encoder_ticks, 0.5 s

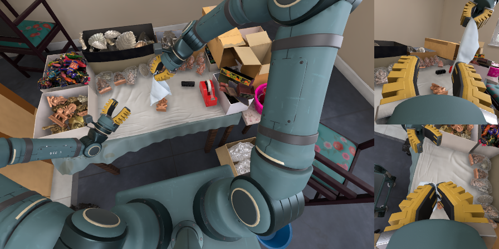R joints -5 35 0 105 40 43 40, 547 -17 294, 3 72 -69, 91 27 32, 0. L joints 52 63 23 119 89 69 -12, 514 159 189, 64 -73 24, -75 -66 0, 50. Torso joints 101. Camera 73 -15 759, 45 -11 -88, -24 -97 0
1993,2446,2044,3248,2504,2535,2498,0,2635,2762,2309,3399,3061,2828,1907,50,101

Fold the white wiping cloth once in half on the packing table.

1774,2483,1886,3129,2315,2562,2833,0,2635,2761,2309,3399,3060,2827,1908,49,101
